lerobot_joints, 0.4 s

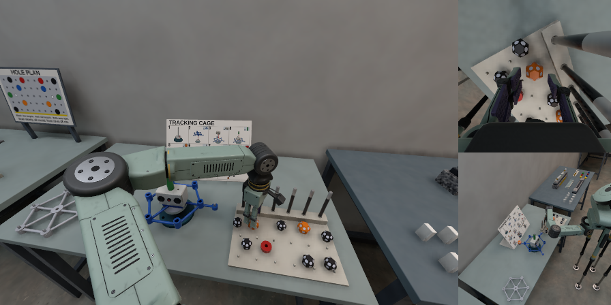R joints -32 106 89 121 75 83 51, 585 -201 67, 0 0 -100, 66 -75 0, 50. Torso joints 620. Base. Camera 242 -22 581, 81 -21 -55, -25 -97 0
{"j1.pos": -32.3, "j2.pos": 106.0, "j3.pos": 89.1, "j4.pos": 120.6, "j5.pos": 75.4, "j6.pos": 82.7, "j7.pos": 51.5, "grip.pos": 42, "t1.pos": 619.8, "forward.pos": 0.0, "left.pos": 0.0, "turn_left.pos": 0.0}

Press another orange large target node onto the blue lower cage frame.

{"j1.pos": -31.8, "j2.pos": 103.9, "j3.pos": 93.0, "j4.pos": 121.6, "j5.pos": 79.3, "j6.pos": 80.2, "j7.pos": 50.5, "grip.pos": 42, "t1.pos": 619.8, "forward.pos": 0.0, "left.pos": 0.0, "turn_left.pos": 0.0}
